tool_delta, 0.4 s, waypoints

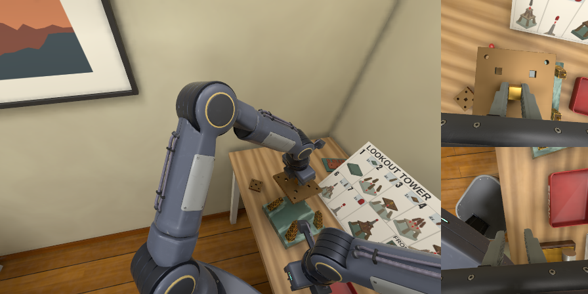R 210 620 119, 0 100 0, 98 0 19, 29. L 285 600 430, 32 94 14, 39 0 -92, 18. Base. Camera 800, 0 71 71, 100 0 0

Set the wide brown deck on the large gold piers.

R500500500 L477558520499500503483
